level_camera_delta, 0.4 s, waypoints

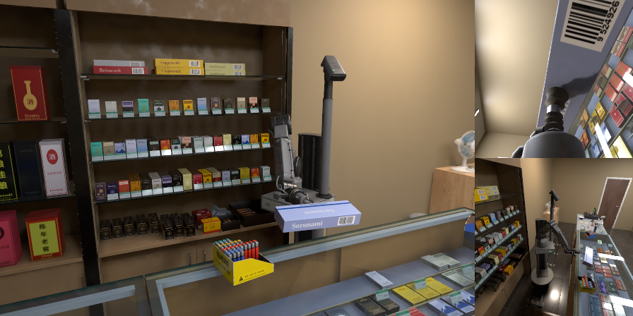R 264 387 1051, 33 1 -94, -40 91 -13, 0. Base. Camera 1555, 0 19 98, 100 1 0

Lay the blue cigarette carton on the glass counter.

R552590456509490504500 B500500500
